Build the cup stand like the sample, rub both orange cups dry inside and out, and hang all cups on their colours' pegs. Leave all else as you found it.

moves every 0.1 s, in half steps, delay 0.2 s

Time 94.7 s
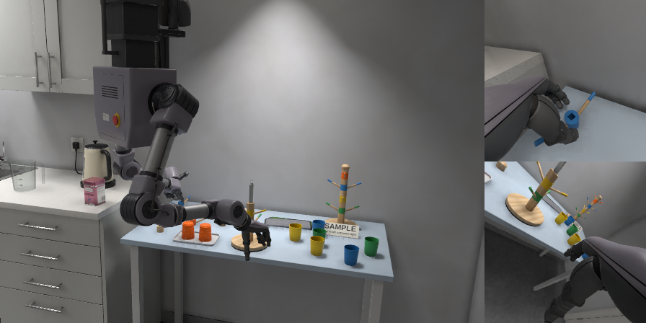C513 R514668611524597498559487580096t515488623i526605624m505606625r489540566l473537559e426609544 L416687805537589526558500418049t515485625i523422626m505421626r489460566l473462559e375617705

L501508502
hold
hold
hold
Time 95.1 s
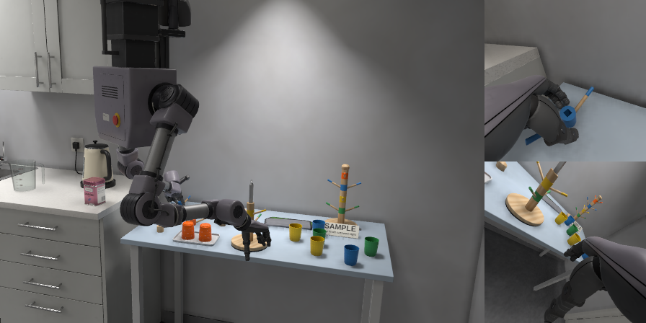C513 R514668611524597498559487580096t515488623i526605624m505606625r489540566l473537559e426609544 L417690805537589526558500418049t515485625i523422626m505421626r489460566l473462559e377617706

L500502500t500497500i500502500m500503500
Lt500494500i499506500m500506500
L501504502
Lt500495500i499506500m500506500
L503504501t500495500i499506500m500506500
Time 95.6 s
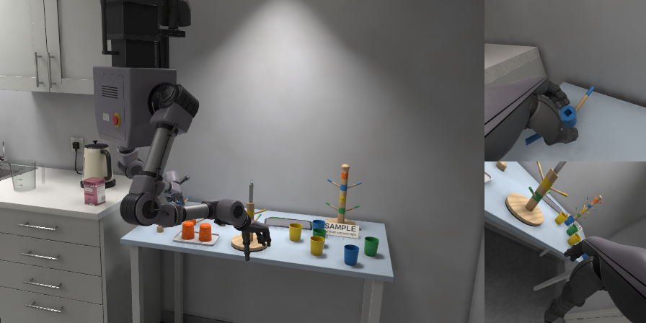C513 R514668611524597498559487580096t515488623i526605624m505606625r489540566l473537559e426609544 L417690805537589526558500418042t515482625i523425626m505425626r489460566l473462559e377617706

Lt500495500i499506500m500506500
L500502500t500495500i499507500m500506500
Lt500495500i499507500m500506500
Lt500499499i500502499m500502499
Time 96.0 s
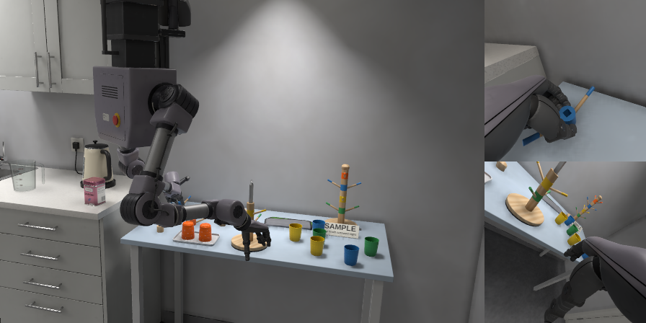C513 R514668611524597498559487580096t515488623i526605624m505606625r489540566l473537559e426609544 L417691805537589526558500418029t515476625i522432626m505432626r489460566l473462559e378617706

Lt501493498i500503498m500502498
Lt501488497i500504498m500503498r500500497l500500498
Lt501485497i500506499m500505498
Lt501487497r500500497l500500497
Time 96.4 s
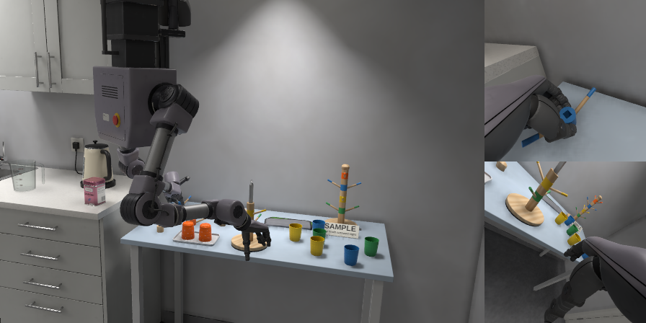C513 R514668611524597498559487580096t515488623i526605624m505606625r489540566l473537559e426609544 L417691805537589526558500418027t515476624i522434625m505434625r489460566l473462559e378617706

Li499507498m500506498r500500497
Ll500500498
Lr500500497l500500498
hold
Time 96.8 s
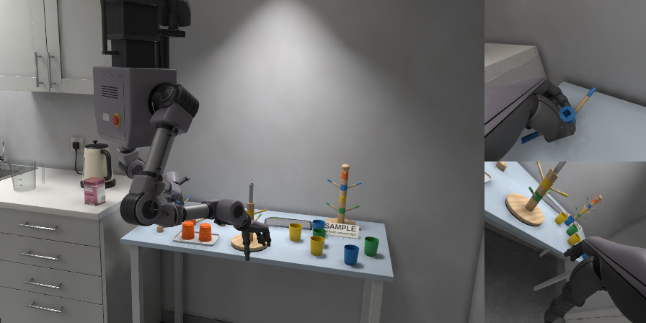C513 R514668611524597498559487580096t515488623i526605624m505606625r489540566l473537559e426609544 L417691805537589526558500418026t515475624i522434626m505434625r489460562l473462556e378617706

L500496500r500499497l500500498
L502472499
L507442496r500499498l500499498
L513416491503500501500
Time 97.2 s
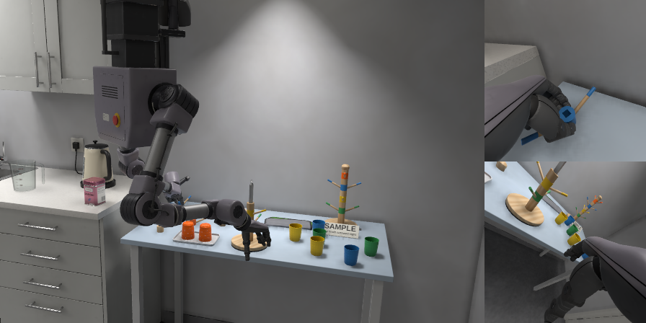C513 R514668611524597498559487580096t515488623i526605624m505606625r489540566l473537559e426609544 L417690805537589526558500418026t515475624i522434625m505434625r488459558l473462554e377617706

L523400485r500499498l500499498
L531392478502500503500
L538384470
L539382465501500502500r500499500l500499499
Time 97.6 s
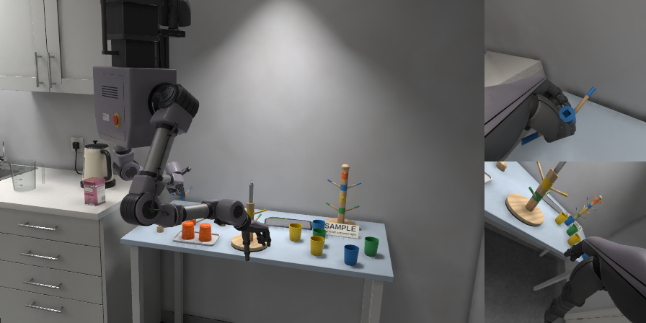C513 R513668611524597498559487580096t515488623i526605624m505606625r489540566l473537559e426609544 L420672803537589528558501419026t515475624i522434625m505434625r488458556l473461552e372619701

L537382462
L533384459
L530390459499500498500
L525400462498500497500
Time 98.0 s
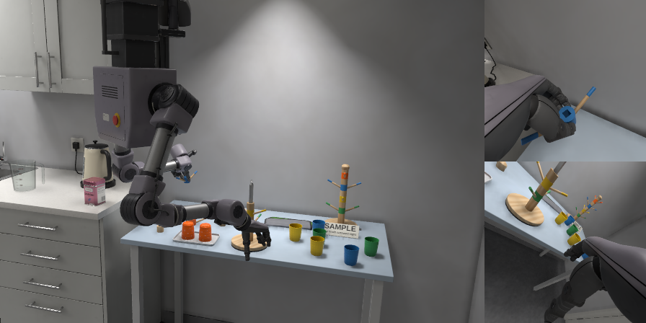C513 R514668611524597498559487580096t515488623i526605624m505606625r489540566l473537559e426609544 L427648796535589528558503419026t515475624i522434625m505434625r488457556l472460551e374620698

L521416467496500498500
L515440476
L510460486
L505482492
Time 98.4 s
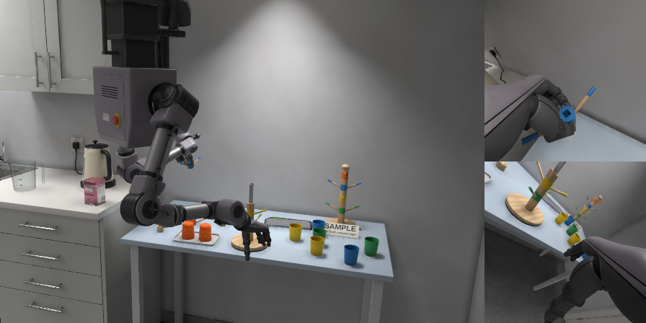C513 R513668611524597498559487580096t515488623i526605624m505606625r489540566l473537559e426609544 L432628788537589527558501419026t515475624i522434625m505434625r488457556l472460551e381620697

hold
L500500500499500498500
hold
hold
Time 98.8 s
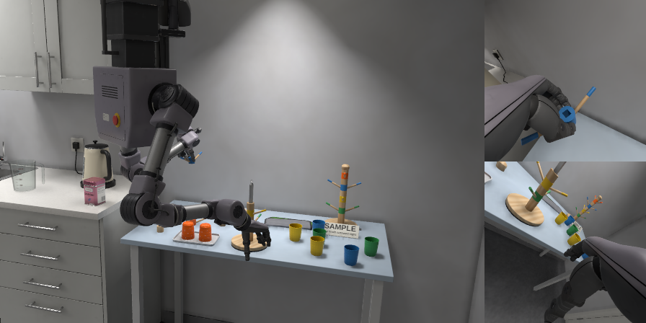C513 R514668611524597498559487580096t515488623i526605624m505606625r489540566l473537559e426609544 L433625786537589527558500419026t515475624i522434625m505434625r488457556l472460551e382620697

B499499500
B497494498
B494486494
B489475490
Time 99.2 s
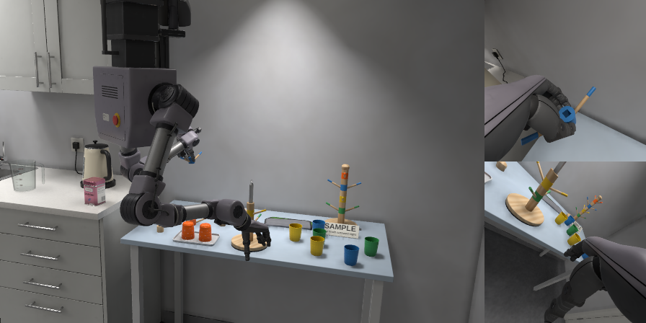C513 R514668610524597499559487580096t515488623i526605624m505606625r489540566l473537559e426609543 L433625786537589526558500419026t515475624i522434625m505434625r488457556l472460551e382620697

B485465486
B480456482
L502502496 B477449479
B474443476
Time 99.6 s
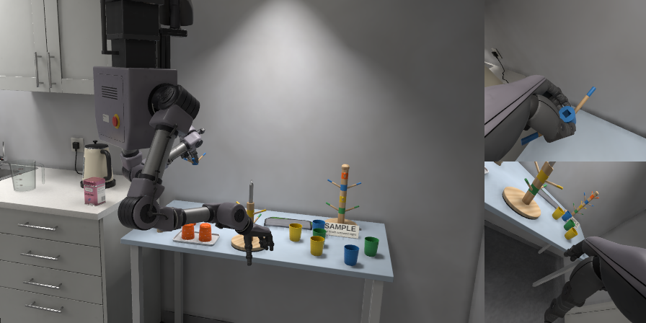C513 R517668595524597498561487578096t515488623i526605624m505606625r489540566l473537559e427609528 L442625774538589525555500417026t515475624i522434625m505434625r488457556l472460551e389620684

B472439475
B471437474
B471437474
B471437474
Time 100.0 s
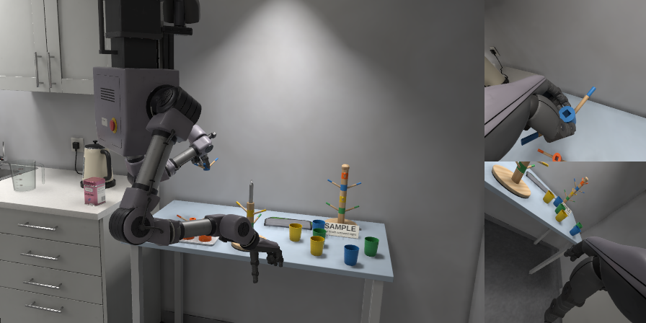C513 R522668562524597496567487573096t515488623i526605624m505606625r489540566l473537559e427609501 L459625745540589522550500413026t515475624i522434625m505434625r488457556l472460551e401620658

B473441475
Lt503488497 B476447478
B479453480
B482460484
